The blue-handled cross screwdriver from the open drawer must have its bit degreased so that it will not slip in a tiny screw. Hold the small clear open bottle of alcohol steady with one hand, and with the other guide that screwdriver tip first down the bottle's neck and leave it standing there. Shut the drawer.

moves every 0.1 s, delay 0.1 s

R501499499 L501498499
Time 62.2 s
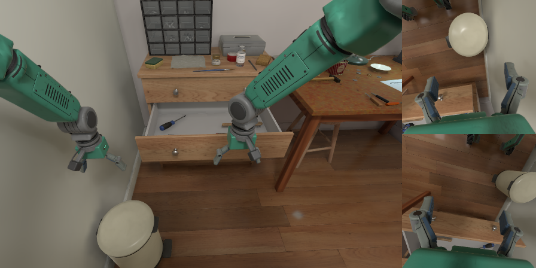C541 R527620350500600500400500495116e561500306 L413633352500600500400500495116e416509303

B503498500
B511492500
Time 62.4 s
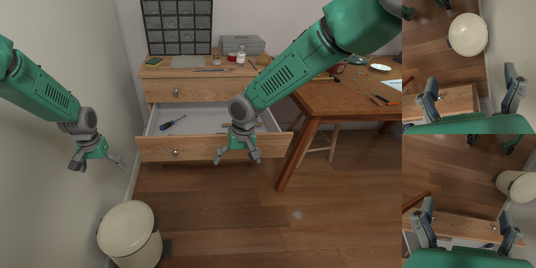C541 R527620350500600500400500495116e561500307 L413633353500600500400500495116e416509303

R501499500 B522484500
B532477500
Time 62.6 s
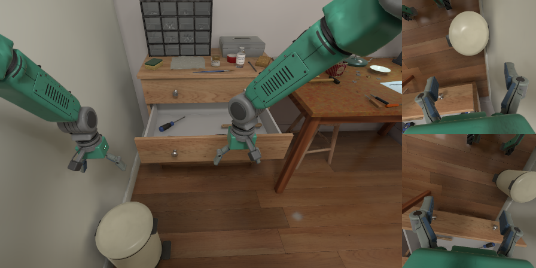C541 R528619351501600500400501495116e563501307 L414633353501600500400501495116e418509304

B541471500
B547466500
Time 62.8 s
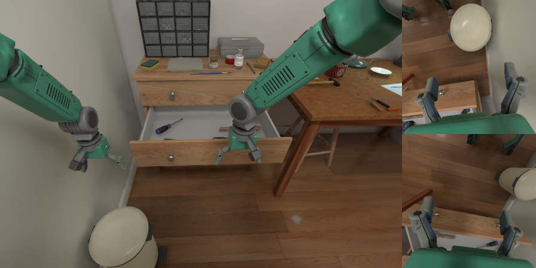C541 R528620350501600500400501495116e563501307 L415633353500600500400500495116e418509303

B551464500
B551464500
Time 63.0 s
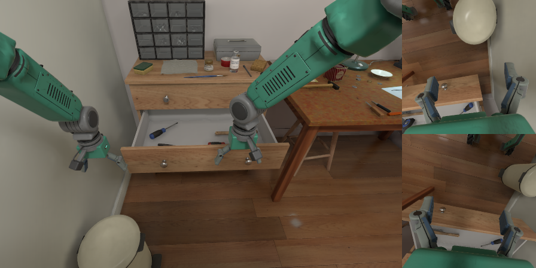C541 R528620350500600500400500495116e562501306 L414633353500600500400500495116e417509303

B549465500
B545468500
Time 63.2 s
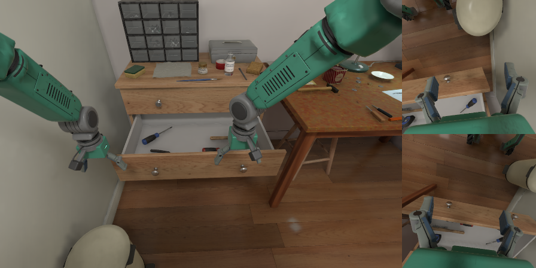C541 R527620350500600500400500495116e561500306 L414633352500600500400500495116e416509302

B539474499
B530480499
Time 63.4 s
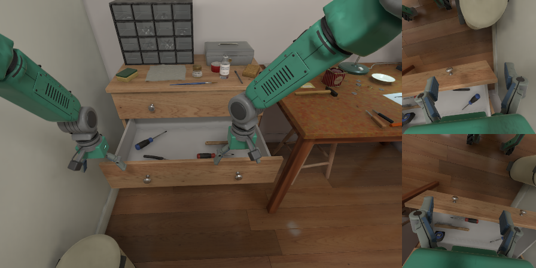C541 R526620350500600500400500495116e559500306 L413633352500600500400500495116e414509302

B519487500
B509494500
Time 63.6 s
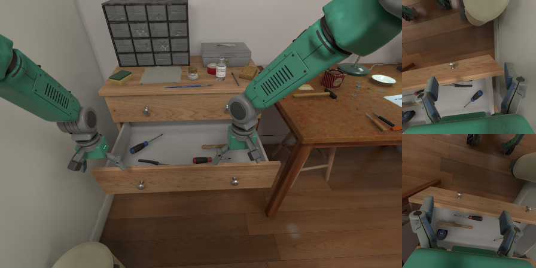C541 R526620350500600500400500495116e559500305 L412633352500600499400500495116e414509302

B507497500
B514494500
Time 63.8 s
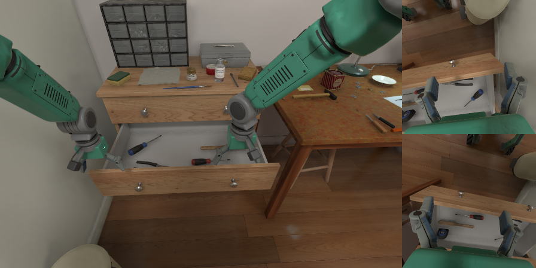C541 R526620350500600500400500495116e559500307 L412633352500600500400500495116e414509303

B526488500
B538483500
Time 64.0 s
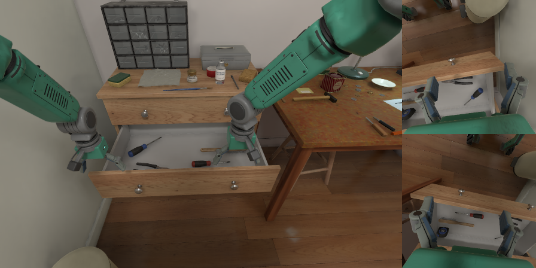C541 R527619350501600500400501495116e562501307 L414633353501600500400501495116e417509304

B548479500
B554477500
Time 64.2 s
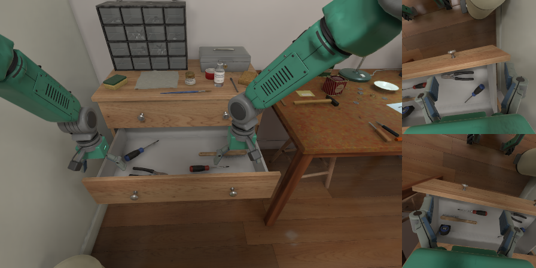C541 R527620350501600500400501495116e562501307 L414633353500600500400500495116e417509303

B558476500
B560476500
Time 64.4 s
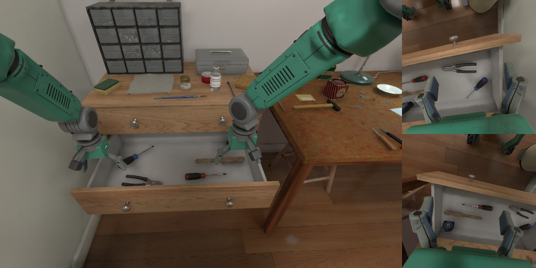C541 R527620350500600500400500495116e561501307 L414633353500600500400500495116e416509303

B559476500
L499499499 B556478500
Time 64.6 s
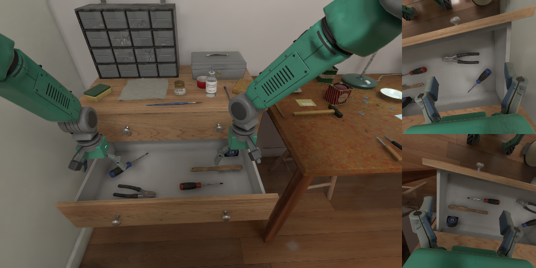C541 R527620350500600500400500495116e561500306 L413633352500600500400500495116e416509302

B549480500
B541483500
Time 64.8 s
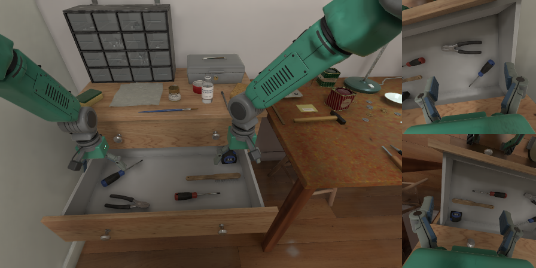C541 R526620350500600500400500495116e560500306 L413633352500600500400500495116e415509302

B531487500
B520492500
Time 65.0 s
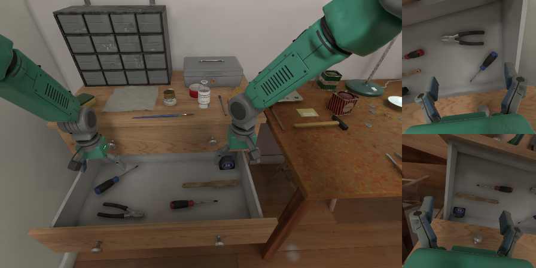C541 R526620350500600500400500495116e560500306 L413633352500600500400500495116e415509302

hold
hold
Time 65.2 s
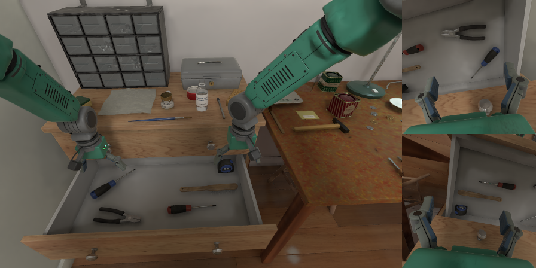C541 R526620350500600499400500495116e559500305 L413633352500600499400500495116e414509302

hold
hold
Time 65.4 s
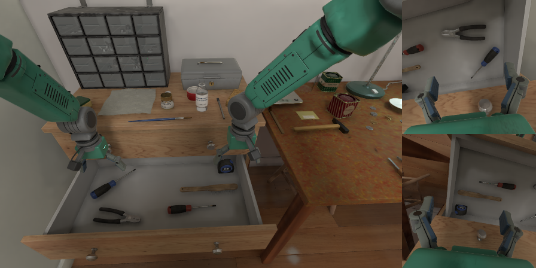C541 R526620350500600500400500495116e560500307 L413633352500600500400500495116e415509303

hold
hold
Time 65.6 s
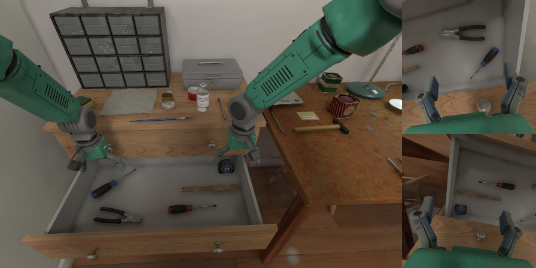C541 R527620350500600500400500495116e561500306 L413633352500600500400500495116e416509303

hold
hold
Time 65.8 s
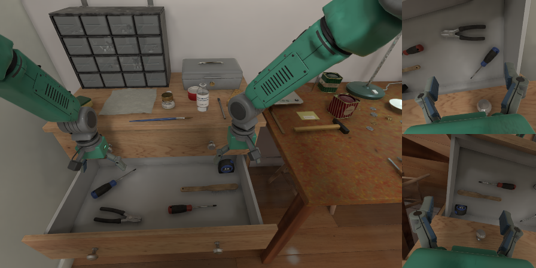C541 R527620350500600500400500495116e561500306 L413633353500600500400500495116e416509303

hold
R500498500500501501500 L500499499500498500500
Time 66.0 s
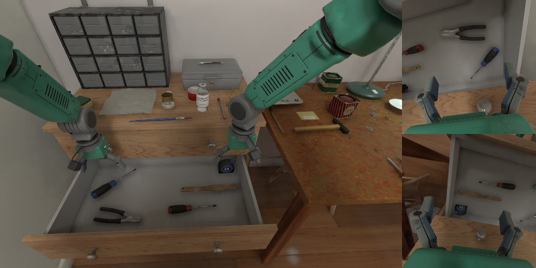C541 R527620350500600500400500495116e561500306 L413633352500600500400500495116e416509303

R500497501499503503500 L499499499500496499500
R499495503499507506500 L498500499500492499500
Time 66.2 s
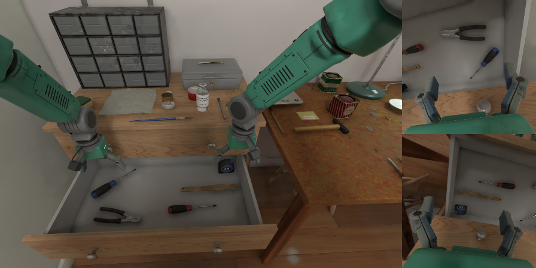C541 R526619350498600499400498497116e562501307 L413633353501600500400501492116e415509303

R497494506498510508500 L497501499500488498500
R496493507498512510500 L496503498500485497500
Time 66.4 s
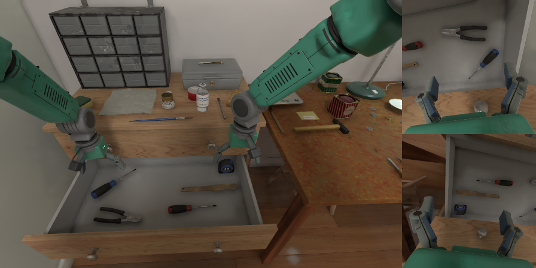C541 R526618352493600498400493504116e565501307 L412634352502600500401502484116e414510303

R496493508497514512500 L494503498501483497460
R495492509497514513500 L494503498501482497460
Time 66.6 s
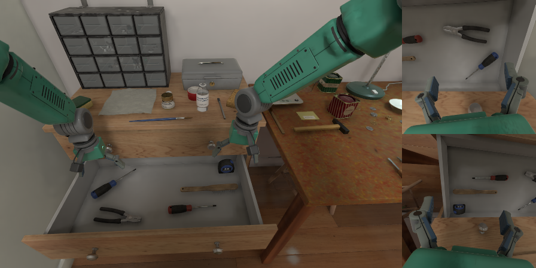C541 R525617354484599497402485515116e571503308 L411635352505600500404504471116e413511303

R496492509497514513500 L495503499500482497460
R496492508497514512500 L495503499500482497500
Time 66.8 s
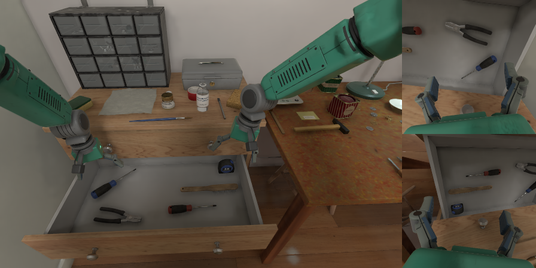C541 R523616356474597497406476525116e576505309 L410636352507600501409507459115e411511303

R496492509497515512500 L495503498500482497500
R495491509498515513500 L495503498500482497460
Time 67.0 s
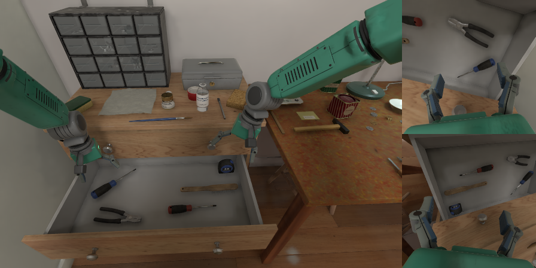C541 R522614358466594498412469536116e581506309 L408637352509600502416509446076e410512303

R495492508498514513500 L494503498500482497481
R495492508497514512500 L494503499501482497500
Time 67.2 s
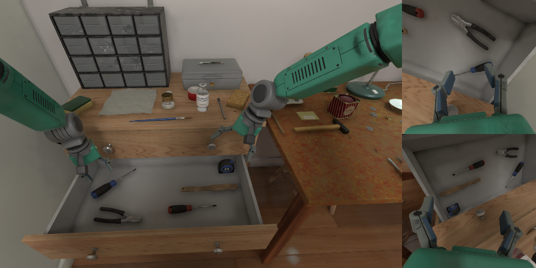C541 R521613360457590501420461546116e585508309 L407638352511599503424510436056e408513303

R495491509497514512500 L494503499501482497500
R495491509497514512500 L495503499500483497500
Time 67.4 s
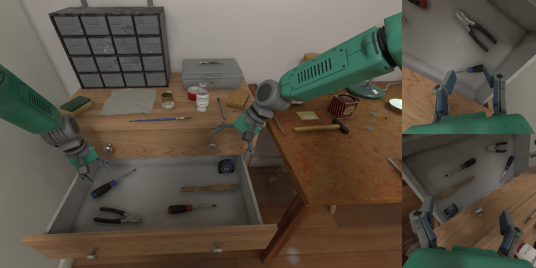C541 R520611362450586504429456555116e589510309 L406639352512599506434512426056e406514303

R496492509497515513464 L495503498500483497500
R496491509498515513500 L494503499501482497500
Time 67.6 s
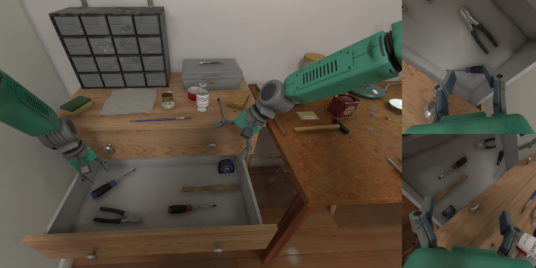C541 R519610364442581508440451563116e594513309 L405640352514599507444514418056e405514303

R496492509498514512500 L494503498501482497500
R495491509497514512500 L494503498500482497500
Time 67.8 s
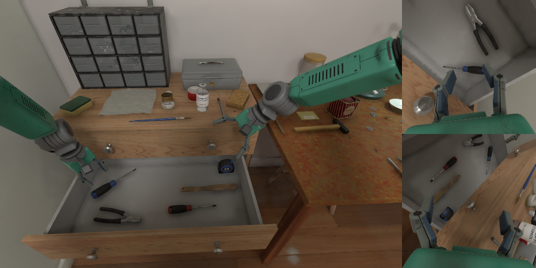C541 R518608366437576513451448570112e598515308 L403641352515598510457515411056e403515302

R495492509497514513500 L494504499500482497500
R496492509497514513500 L494504499500482497500
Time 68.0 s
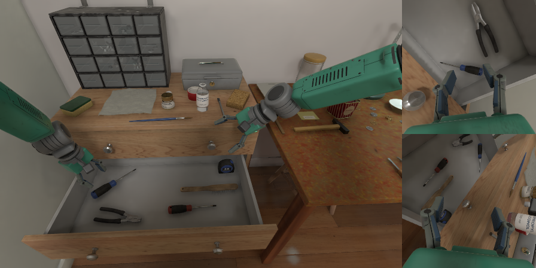C541 R517607369431570518464446576080e601519308 L402643351516598512469516406056e402516302

R496491508497514512500 L495503499500482497500
R496490509498514512500 L494503499501482497500
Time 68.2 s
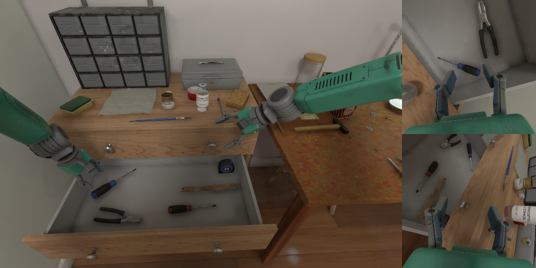C541 R516605371427565524477445580080e605522307 L400644351516598514483516403056e401516302

R496491509498515512500 L494503498501482497500
R496492509497515512500 L494503498500482497500
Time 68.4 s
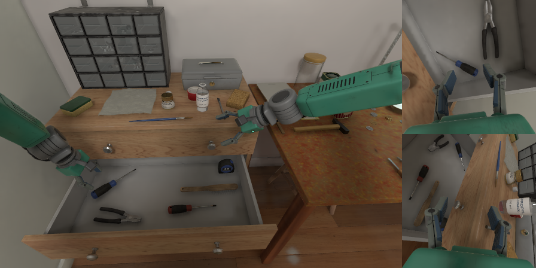C541 R515604373425559531491445583080e608526307 L399645351516597516497517402056e399517302

R495492509497514513500 L495503499500482497500
R496492509498514513500 L494503499500482497500
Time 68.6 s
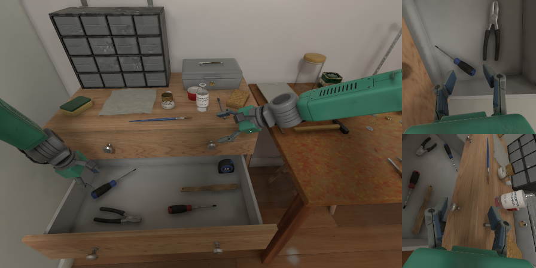C541 R514602375424552538505447585080e611531306 L398646351516597518510517402056e398518302

R496491509498514512500 L494503499500482497500
R496491509497514512500 L494503498501482497500
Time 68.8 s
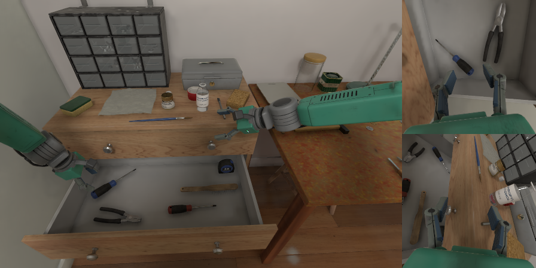C541 R513601377423546545519450584080e613536305 L396647351516597520524516404056e396518301

R496491509497514512500 L494504498501482497500
R496492508498513511500 L494504499500482497500
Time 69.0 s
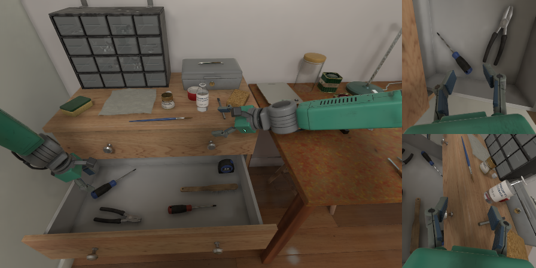C541 R512599380425541551532454583080e615543305 L395648351515596523537516409056e394519301

R498493507499512510500 L494503499500483497500
R499495504499508507500 L494503499501482497500
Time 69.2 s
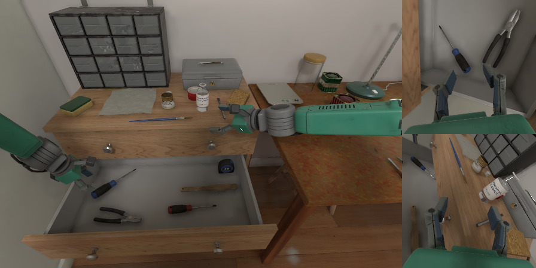C541 R511598381427536558542458580080e616549303 L394649351514596525549515414056e393520300

R499496502499505504500 L494504499501482497500
R499496501500502502500 L493506500500483497500
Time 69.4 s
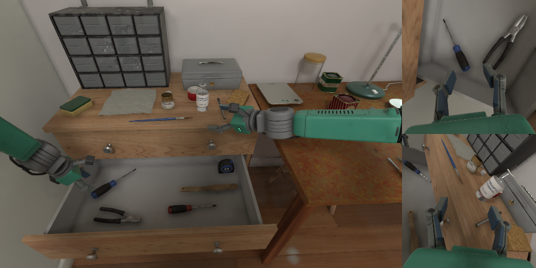C541 R511597382428535560547460579080e616551303 L393650351513595527561514422056e391521300

L493509503500485497500
L493519510500490498500
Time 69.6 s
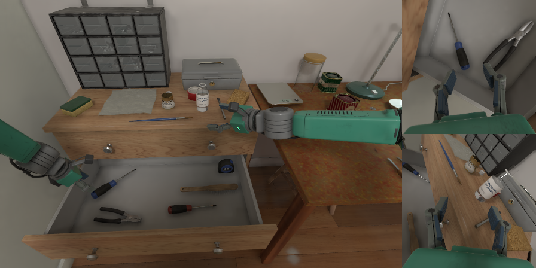C541 R511597382428534561547460579080e616552303 L391652352512595528570512430056e390523300

L492527517500495499500
L494526516
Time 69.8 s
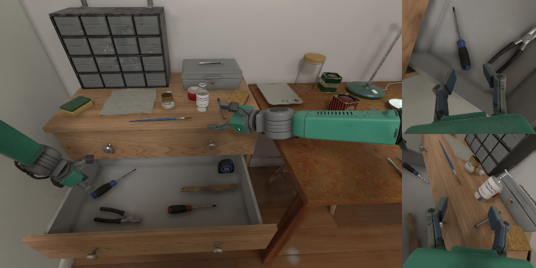C541 R511597382428534561547460579080e616552303 L389659355511595529573511433056e393531303

L496518511
L499507505
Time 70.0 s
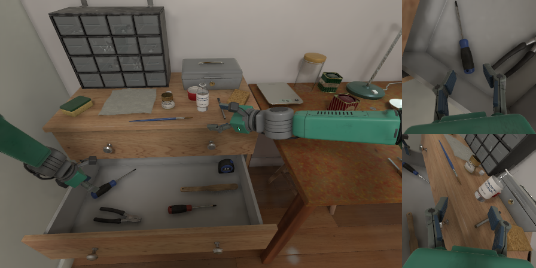C541 R511597382428534561547460579080e616552303 L388663358512595528573511433056e395536303

hold
L500498499
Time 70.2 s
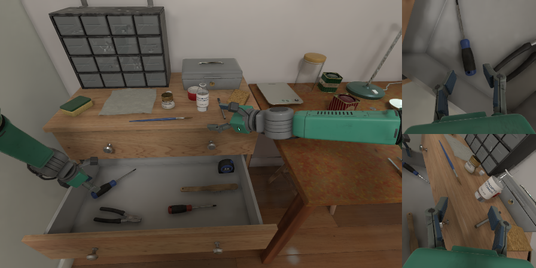C541 R511597382428534561547460579080e616552303 L388664359511595529573512433056e395537304

hold
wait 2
R501498498
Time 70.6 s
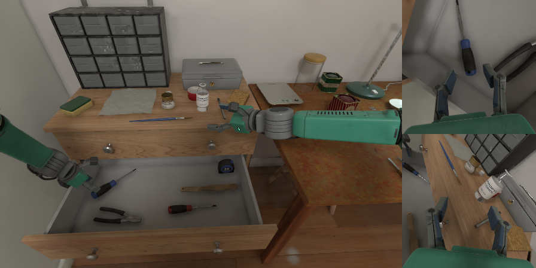C541 R511597382428534561547460579080e617552303 L388664359511595529573512433056e395537304

L500497498
R500498498
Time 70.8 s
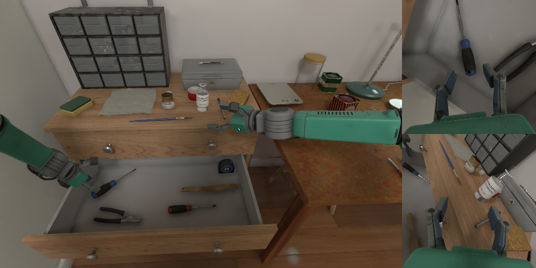C541 R511597382428534561547460579080e617552303 L388664358511595529573512433056e395537304

hold
L501498499
hold
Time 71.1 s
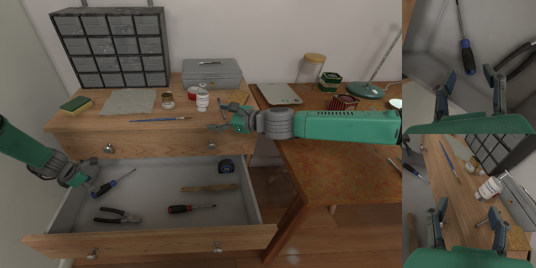C541 R511597382428534561547460579080e617552303 L388664358511595529573512433056e394537304

R500497499500501501500 L501500500
R500496500500502502500 L501505501
R499494501499505504500 L502513503501500500500
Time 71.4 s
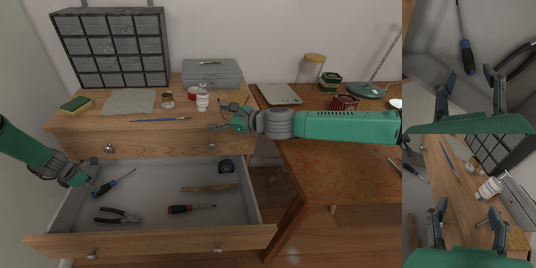C541 R511597382428533561548461578080e617553303 L388664359511595529573512433056e395538304

R498491503498508507500 L503522507
R497488504498510509500e496518499 L503526509
